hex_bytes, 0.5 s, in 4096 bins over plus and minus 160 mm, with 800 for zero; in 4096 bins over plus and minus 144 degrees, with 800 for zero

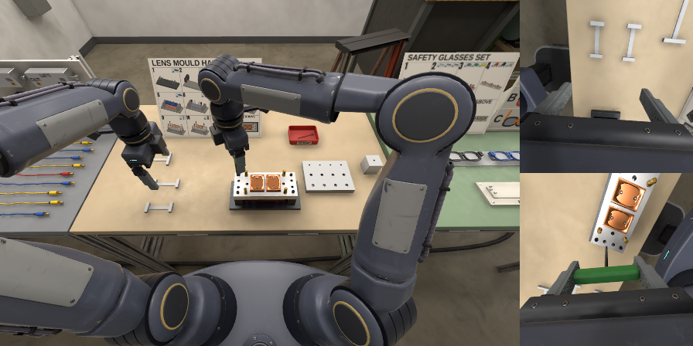R -69 443 363, 0 100 0, 43 0 -90, 83. L -278 468 342, 0 100 0, 0 0 100, 106. Base. Head 0 55. Camera 656, 0 82 57, 100 0 0

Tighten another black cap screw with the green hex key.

85D75B8058018024945E0800800800800800800098800800800800800
